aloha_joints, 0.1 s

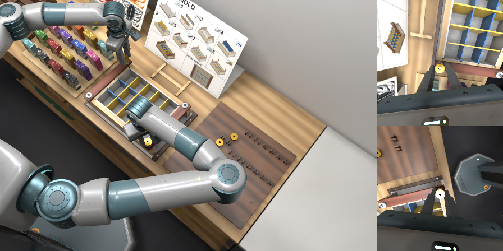R joints 87 58 -96 138 -97 85 -155, 418 -258 120, 0 0 -100, -82 57 0, 27. L joints 85 11 -87 73 -95 90 157, 688 9 121, -1 0 -100, -100 -9 1, 34. Torso joints 760. Camera 45 -619 1379, 36 19 -91, 47 -88 0
[1.475, 0.195, -1.525, 1.267, -1.666, 1.568, 2.732, 0.26, 1.525, 1.004, -1.673, 2.409, -1.697, 1.490, -2.700, 0.21, 0.760]

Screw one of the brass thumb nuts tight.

[1.482, 0.197, -1.538, 1.268, -1.655, 1.555, 2.165, 0.12, 1.497, 1.004, -1.640, 2.410, -1.700, 1.509, -2.131, 0.01, 0.760]
